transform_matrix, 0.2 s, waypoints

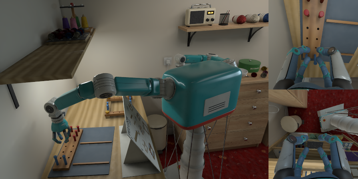R 367 -136 147, -2 1 -100, -50 87 2, 40, tips 0 -27 123, 27 0 123, 0 26 123, -26 0 123. L 167 795 128, 1 0 -100, 41 -91 1, 28, tips 0 21 123, 20 0 123, 0 -21 123, -20 0 123. Base. Camera -718 775 792, 81 -38 -44, -45 -89 -5
right matrix: -0.867 -0.497 -0.021 0.367 -0.498 0.867 0.011 -0.136 0.012 0.020 -1.000 0.147; gripper: 0.040; thumb: 0.000 -0.027 0.123; index: 0.027 0.000 0.123; middle: 0.000 0.026 0.123; ring: -0.026 0.000 0.123
left matrix: 0.911 0.412 0.007 0.167 0.412 -0.911 -0.004 0.795 0.005 0.007 -1.000 0.128; gripper: 0.028; thumb: 0.000 0.021 0.123; index: 0.020 0.000 0.123; middle: 0.000 -0.021 0.123; ring: -0.020 0.000 0.123
base: 0.000 0.000 0.000

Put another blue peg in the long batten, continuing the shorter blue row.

right matrix: -0.867 -0.497 -0.022 0.367 -0.498 0.867 0.011 -0.136 0.013 0.020 -1.000 0.147; ring: -0.027 0.000 0.123
left matrix: 0.910 0.414 0.003 0.133 0.414 -0.910 -0.006 0.831 0.000 0.007 -1.000 0.126; middle: 0.000 -0.020 0.123
base: 0.000 0.000 0.001
